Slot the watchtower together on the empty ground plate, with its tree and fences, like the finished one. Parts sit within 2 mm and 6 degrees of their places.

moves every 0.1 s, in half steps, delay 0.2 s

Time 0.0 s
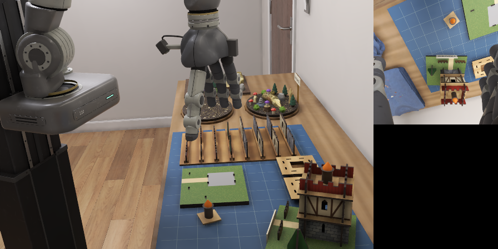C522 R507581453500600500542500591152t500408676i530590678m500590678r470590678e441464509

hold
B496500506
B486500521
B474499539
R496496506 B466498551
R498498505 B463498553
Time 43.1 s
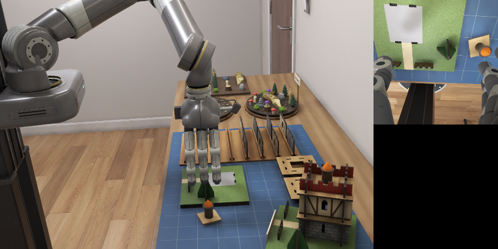C522 R502631498500600500497500400147t500415679i530594676m500585680r470592678e468520581

R502498499t500500498i500495501m500497500r500495500
R503490501500496500500t500510499i500487500m500488500r500488500
R502480505500492500500m500488500r500489500
R510472517500488500500t500510499i500490499m500490499r500490499
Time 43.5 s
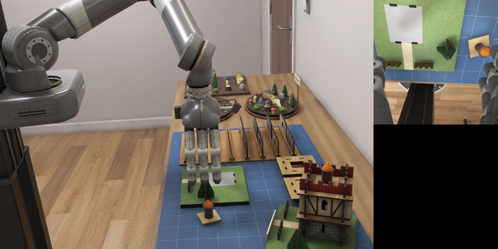C522 R503631498500600500497500400152t500409676i530590678m500589678r470589678e468520581

R520472531500482500500t500508499i500489499m500490499r500490499e478486520
R527476543500478500500t500507500i500488500m500489500r500489500
R530482548498478501500t500506500i500488500m500488500r500488500
R533486549498476501500t500507500i500487500m500487500r500488500
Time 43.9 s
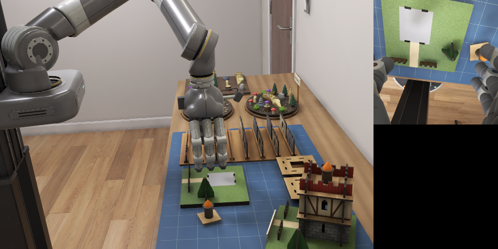C522 R506625503500600500509500400127t500423676i530572678m500573678r470573678e464516583

R535490550500476500500t500508500i500487500m500488500r500488500
R535492550500476500500t500508500i500487500m500488500r500488500
R533494551500476500500t500509499i500487500m500488500r500488500
R533496551499478498500t500510499i500488500m500488500r500488500
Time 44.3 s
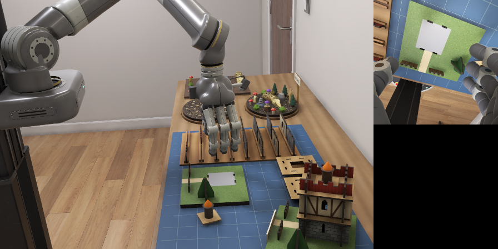C522 R513622514500600499527499404104t500430676i530557678m500558678r470559678e459514588

R533496551499478498500t500511500i500488500m500488500r500488500e488504516
R533496551500476500500t500511500i500488500m500488500r500488500e489504516
R533498551500476500500t500511500i500488500m500488500r500488500
R533500549499476498500t500511500i500488500m500488500r500488500
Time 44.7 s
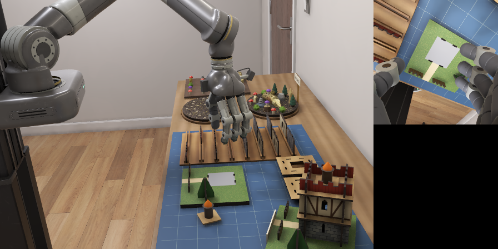C522 R521621526501600498544498410080t500440676i530543678m500544678r470545678e456514591

R533500549499476498500t500512500i500488500m500488500r500488500
R533500551500478500500t500512500i500495500m500489500r500488500
R533500551500478500500t500512500i500495500m500495500r500495500
R533502551499476498500t500512500i500496500m500496500r500495500
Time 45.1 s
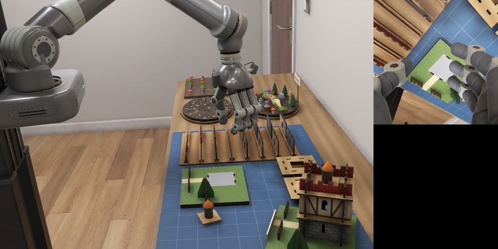C522 R528621537501600497560497420054t500453676i530529678m500530678r470531678e454514594

R533502551499476498500t500512500e497510508
R531504552501476497500t500512500e501512506
R533504549502476499500t500503500i500498500m500497500r500497500e502512505
R533504549499478498500t500508498i500495499m500494499r500495499e505510502
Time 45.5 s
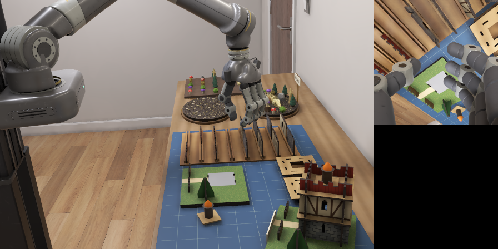C522 R535621549502600497573496432036t500466676i530525678m500525678r470525678e453516595

R533506549499478498500t500502500i500499500m500499500r500499500e505512502
R533506551499476498500t500509498i500497499m500497499r500497499
R534506548499476498500t500501501i500503501m500503501r500503501
R533508549502476499500r500503500
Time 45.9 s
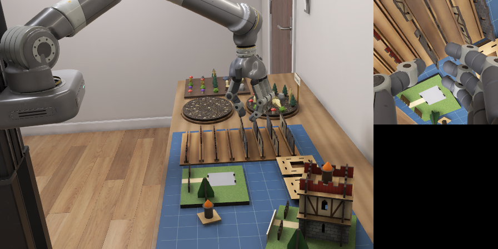C522 R543622560503600497584496447026t500472675i530522678m500522678r470522678e454518596

R533510549502476499500
R533510549501476497500i500501500
R531510550501478497500m500501500
R533512549499478498500
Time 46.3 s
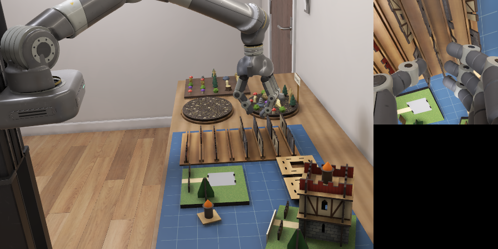C522 R549624570504600498592496461027t500473676i530524678m500524678r470524678e457522595

R533516549499476498500e514528498
R533520549501476497500e516532497
R528522544501478497500e517530495
R524524535501480497500e517528495
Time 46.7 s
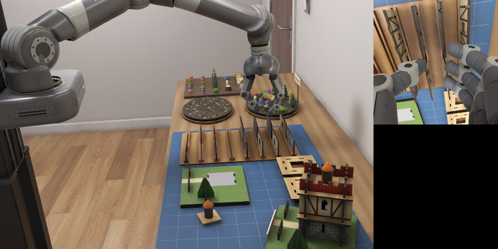C522 R557627583505600498598495481028t500473676i530524678m500525678r470525678e460527595

R518526527502482499500
R512524517502488499500
R505518507501494497500
R501510502
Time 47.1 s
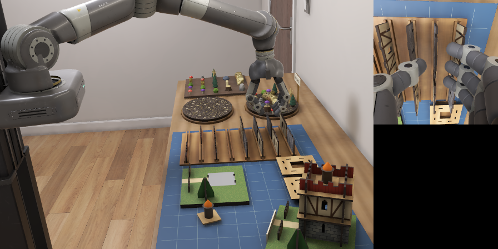C522 R562632590506600499600494494028t500473676i530524678m500525678r470525678e464534593

R498506501500498500500
hold
hold
hold
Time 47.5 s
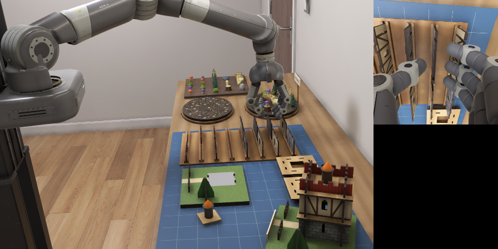C522 R562635591506600500600494498028t500473676i530524678m500525678r470525678e464535593

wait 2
R502512499t500505500i500495500m500494500r500496500
R499522498
R499528498t500505500i500495500m500494500r500496500
R500524500t500505500i500495500m500494499r500496500
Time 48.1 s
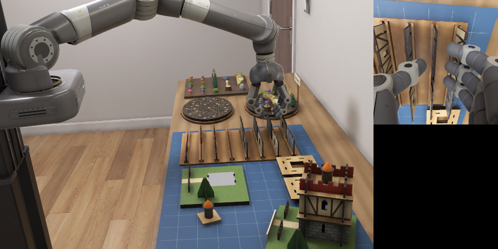C522 R562636591506600500600494498027t500474676i530524678m500524679r470524678e464536593

R500518500t500505500i500495500m500494500r500496500
R500510500t500505500i500495500m500494500r500496500
Rt500505500i500495500m500495500r500496500
Rt500505500i500495500m500494500r500496500
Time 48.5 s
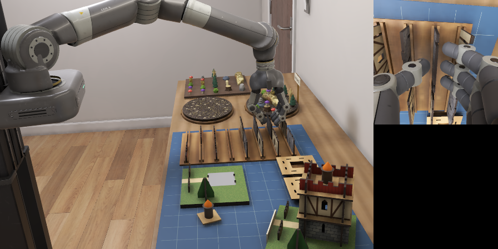C522 R562642590506600500600494498013t500480676i530517678m500516678r470519678e465539593

Rt500505500i500495500m500494500r500496500
Rt500505500i500495500m500495500r500495500
Rt500501500i500495500m500499499r500495500
Ri500499500r500495500
